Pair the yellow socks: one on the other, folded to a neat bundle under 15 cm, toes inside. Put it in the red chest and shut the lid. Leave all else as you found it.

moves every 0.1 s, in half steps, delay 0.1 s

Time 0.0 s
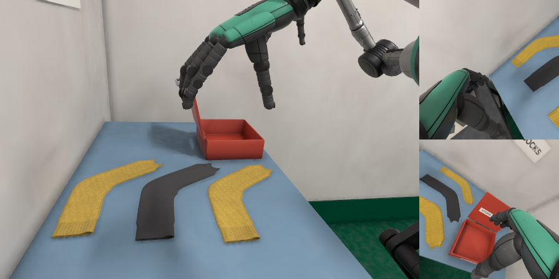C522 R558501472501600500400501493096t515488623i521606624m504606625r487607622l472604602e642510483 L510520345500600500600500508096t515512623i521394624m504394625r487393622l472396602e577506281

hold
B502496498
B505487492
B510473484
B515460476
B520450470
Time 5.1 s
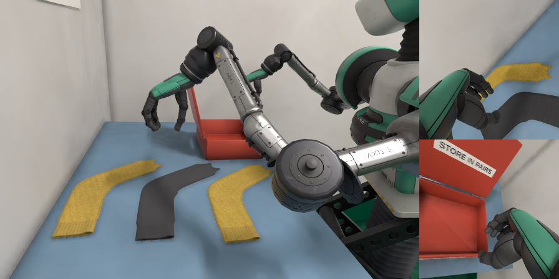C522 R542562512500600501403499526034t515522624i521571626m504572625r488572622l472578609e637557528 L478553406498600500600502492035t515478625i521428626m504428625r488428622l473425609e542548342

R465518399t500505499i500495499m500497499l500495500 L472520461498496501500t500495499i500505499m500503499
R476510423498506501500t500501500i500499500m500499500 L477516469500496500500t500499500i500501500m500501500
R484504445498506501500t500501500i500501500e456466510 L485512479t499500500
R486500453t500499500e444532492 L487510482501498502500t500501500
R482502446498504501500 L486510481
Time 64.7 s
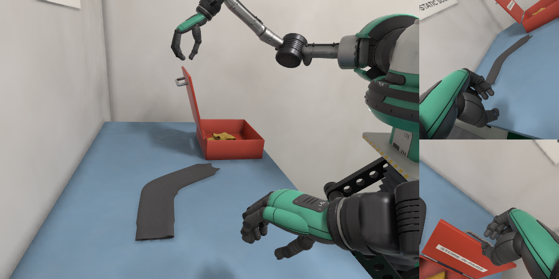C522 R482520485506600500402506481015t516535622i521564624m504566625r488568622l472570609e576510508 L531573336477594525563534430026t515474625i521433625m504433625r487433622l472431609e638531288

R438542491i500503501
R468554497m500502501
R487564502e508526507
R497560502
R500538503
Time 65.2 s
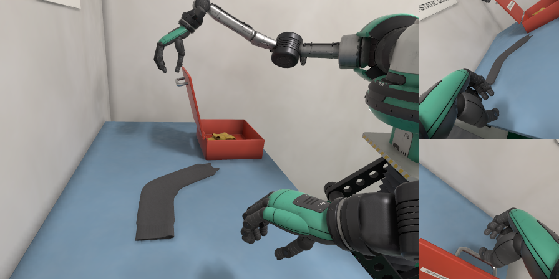C522 R471531483505600501402505481025t515527624i521567625m504567625r488568622l472570609e570509499 L531573336477594525563534430026t515474625i521433625m504433625r487433622l472431609e638531288

R500516500
hold
hold
R501500502
hold
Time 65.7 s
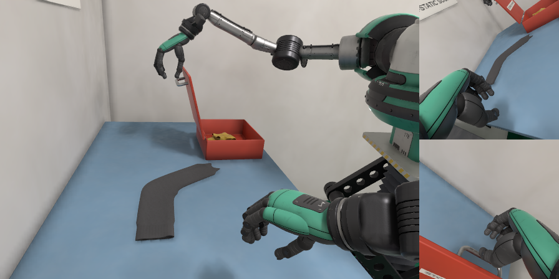C522 R471535483505600501402505482025t515527624i521567625m504567625r488568622l472570609e571512500 L531573336477594525563534430026t515474625i521433625m504433625r487433622l472431609e638531288

hold
R503500500
hold
hold
hold
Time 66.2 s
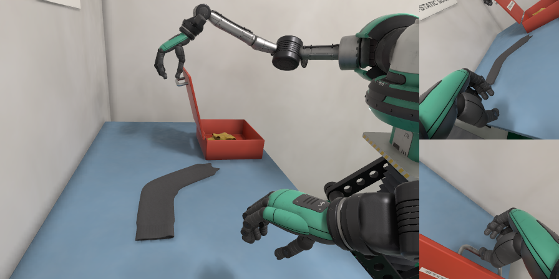C522 R471535483505600501402505482025t515527624i521567625m504567625r488568622l472570609e571512500 L531573336477594525563534430026t515474625i521433625m504433625r487433622l472431609e638531288

R516500505
R533500508500500497500
R544500510
R545500507500500497500
R543504508500500497500
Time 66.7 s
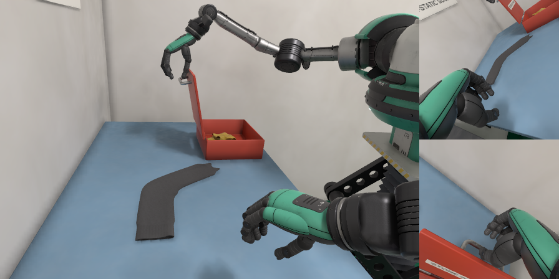C522 R478535484506600501402506482025t515527624i521567625m504567625r488568622l472570609e574514505 L531573336477594525563534430026t515474625i521433625m504433625r487433622l472431609e638531288

R540504508501500494500
R540506508
R540510508499500496500
R542512509499500496500
R538512507501500494500
